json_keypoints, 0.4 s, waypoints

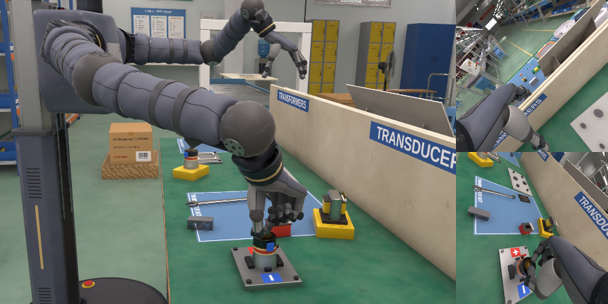R 524 -593 62, 0 0 -100, 53 85 0, 2, tips 18 34 106, 18 58 108, 7 44 72, -10 40 64, -21 39 57. L 617 89 283, 0 0 -100, -100 0 0, 96, tips 15 12 123, 21 -106 124, 4 -106 125, -13 -107 122, -28 -104 102. Base. Camera 463 -1218 358, -1 97 -24, 100 2 2
{"right": {"points": [524.0, -593.1, 182.0, 518.0, -602.6, 62.0, 529.5, -584.1, 62.0], "thumb": [17.7, 34.3, 105.7], "index": [18.3, 58.2, 107.9], "middle": [6.6, 43.7, 71.9], "ring": [-9.5, 40.1, 64.1], "little": [-21.2, 38.9, 57.2]}, "left": {"points": [617.0, 88.8, 403.3, 558.8, 88.8, 283.4, 674.8, 88.8, 283.2], "thumb": [15.1, 12.0, 123.1], "index": [21.1, -105.7, 124.2], "middle": [4.0, -106.2, 125.3], "ring": [-12.5, -106.9, 121.5], "little": [-28.1, -104.4, 102.2]}, "base": [0.0, 0.0, 0.000]}

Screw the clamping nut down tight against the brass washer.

{"right": {"points": [523.4, -595.9, 182.0, 513.7, -600.1, 62.0, 531.7, -591.5, 61.9], "thumb": [18.3, 41.1, 103.0], "index": [20.3, 50.3, 103.9], "middle": [6.6, 43.7, 67.2], "ring": [-9.4, 39.9, 59.5], "little": [-20.3, 39.4, 54.5]}, "left": {"points": [616.7, 88.7, 403.5, 558.5, 88.7, 283.6, 674.5, 88.7, 283.4]}, "base": [-0.1, 0.0, 0.000]}
